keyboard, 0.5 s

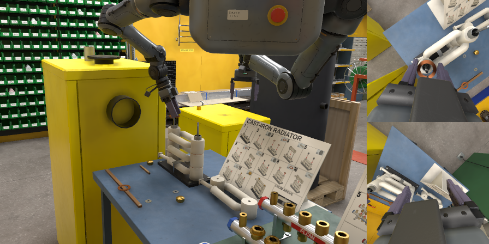R 279 261 1448, 0 100 0, 98 0 -18, 94. L -26 346 1462, 41 91 -10, -24 0 -97, 50. Base. Camera 608, 1 26 97, 100 -3 0

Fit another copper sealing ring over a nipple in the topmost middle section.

L> f29 x3
